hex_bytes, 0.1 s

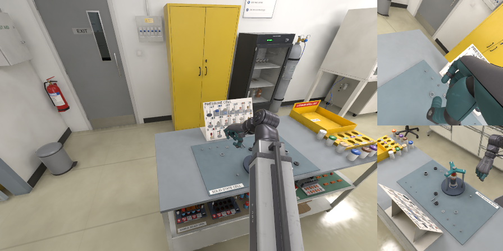R 212 482 550, -2 100 4, -46 -5 89, 14, tips 17 24 104, 17 71 105, 7 36 87, -8 31 78, -18 32 70. Base. Camera 757, 0 57 82, 100 0 0

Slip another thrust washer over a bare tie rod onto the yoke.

6E57987FF7FB809821D92800800800800800800800800800800800800800800800800800800
